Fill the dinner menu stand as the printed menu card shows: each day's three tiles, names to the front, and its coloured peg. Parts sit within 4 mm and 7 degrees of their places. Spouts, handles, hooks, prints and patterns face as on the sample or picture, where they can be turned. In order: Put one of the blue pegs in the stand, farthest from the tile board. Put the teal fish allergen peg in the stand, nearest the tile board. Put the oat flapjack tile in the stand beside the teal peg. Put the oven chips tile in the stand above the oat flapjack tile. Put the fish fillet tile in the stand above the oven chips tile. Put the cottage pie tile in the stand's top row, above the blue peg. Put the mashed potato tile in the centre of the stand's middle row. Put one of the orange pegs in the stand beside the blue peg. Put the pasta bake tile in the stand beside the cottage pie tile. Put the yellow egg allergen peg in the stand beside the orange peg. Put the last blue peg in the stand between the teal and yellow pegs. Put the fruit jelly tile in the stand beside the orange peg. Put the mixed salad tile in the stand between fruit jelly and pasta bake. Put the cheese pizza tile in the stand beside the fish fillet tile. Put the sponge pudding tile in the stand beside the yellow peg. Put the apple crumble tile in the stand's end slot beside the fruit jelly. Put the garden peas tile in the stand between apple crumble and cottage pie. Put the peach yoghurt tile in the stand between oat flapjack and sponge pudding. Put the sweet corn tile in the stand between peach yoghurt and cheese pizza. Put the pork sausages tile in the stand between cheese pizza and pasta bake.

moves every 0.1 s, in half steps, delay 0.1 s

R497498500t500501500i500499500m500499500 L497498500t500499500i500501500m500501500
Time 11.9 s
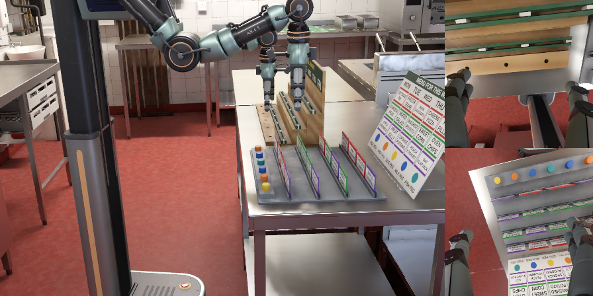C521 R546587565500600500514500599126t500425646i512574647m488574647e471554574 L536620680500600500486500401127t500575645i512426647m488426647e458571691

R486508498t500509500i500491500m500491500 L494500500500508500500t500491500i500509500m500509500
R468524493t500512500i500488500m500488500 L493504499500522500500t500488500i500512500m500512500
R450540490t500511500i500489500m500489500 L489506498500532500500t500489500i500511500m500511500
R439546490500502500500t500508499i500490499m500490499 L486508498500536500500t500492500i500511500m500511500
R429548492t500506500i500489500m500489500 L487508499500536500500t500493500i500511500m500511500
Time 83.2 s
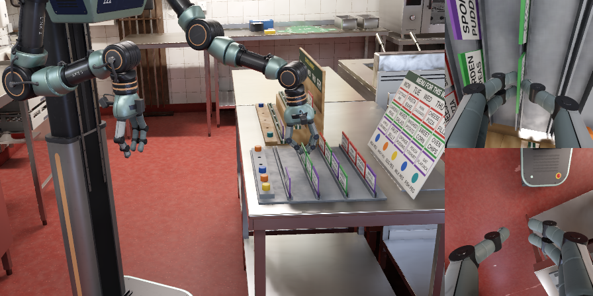C521 R437610541500600500539500592026t500478646i512521647m488521647e366570570 L557636600516599500401516499002t500511646i512492647m488493647e483552639

L499474501t500494497i500504497m500506497
L497472503t500491495i500506496m500508496
L496472510
L496470529t500491496i500507497m500507497
L494466551501500501500
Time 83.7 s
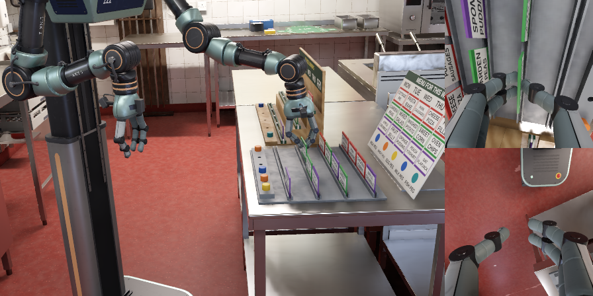C521 R437610541500600500539500592026t500478646i512521647m488521647e366570570 L557630602516599500401516499000t500510645i512493646m488494646e479556641

L492460574
L492456590
L494458599501500501500
L494462602
L494470602501500501500
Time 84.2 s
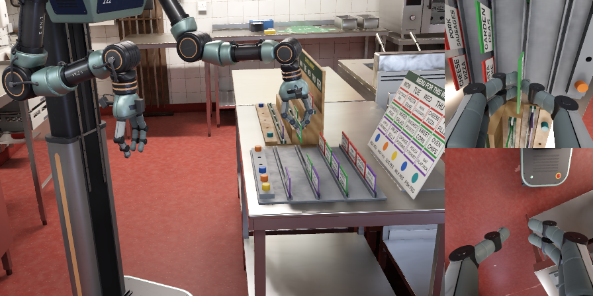C521 R437610541500600500539500592026t500478646i512521647m488521647e366570570 L555621621516599501401516499000t500510645i512493646m488494646e474564653

L495478604503500503500
L497490605
L495498604
L491500605501500501500
L487496604
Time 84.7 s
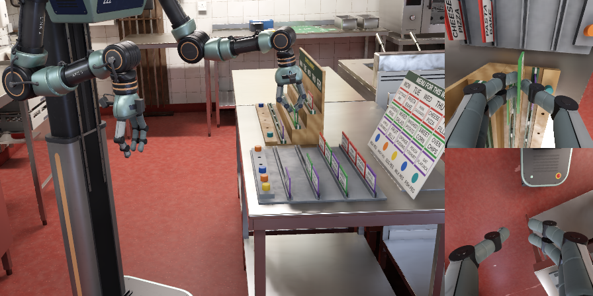C521 R437610541500600500539500592026t500478646i512521647m488521647e366570570 L554617652514599502401514499000t500510645i512493646m488494646e471566682

L481490601503500500500
L480486600504500501500
L484486604
L491490602501500501500
L498496606501500501500
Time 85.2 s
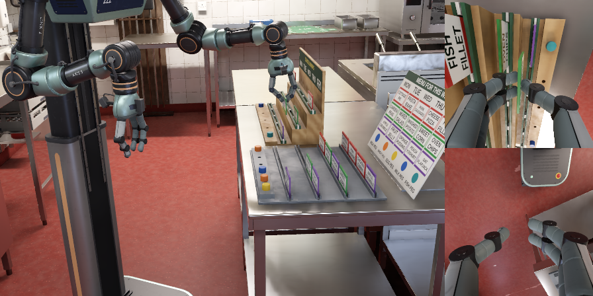C521 R437610541500600500539500592026t500478646i512521647m488521647e366570570 L550614680513599505401513500000t500510645i512493646m488494646e468558709

L507500603501500501500
L515506600501500501500
L520510591501500501500
L524512578
L526510558503500500500
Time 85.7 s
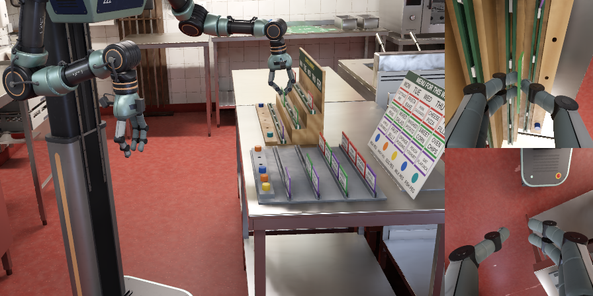C521 R437610541500600500539500592026t500478646i512521647m488521647e366570570 L554616706512599506401512500000t500510645i512493646m488494646e471547722

L523508534
L518504513
L507500504
L500498500
hold
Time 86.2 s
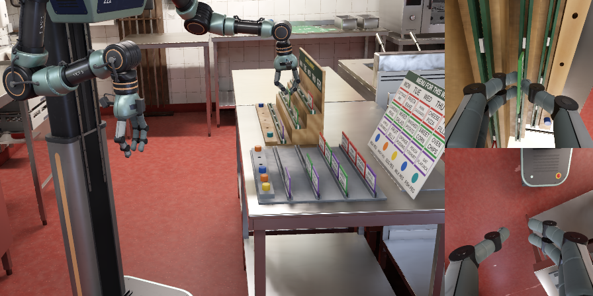C521 R437610541500600500539500592026t500478646i512521647m488521647e366570570 L559618713512599507401512500000t500510645i512493646m488494646e474547719

hold
Li500506498
hold
L496496496
hold
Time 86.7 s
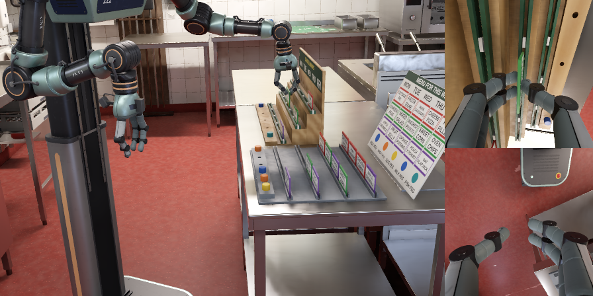C521 R437610541500600500539500592026t500478646i512521647m488521647e366570570 L559618713512599507401512500000t500510645i512493646m488494646e474547719

hold
hold
L500502500502500504500
L501506499502502507500
L503510494
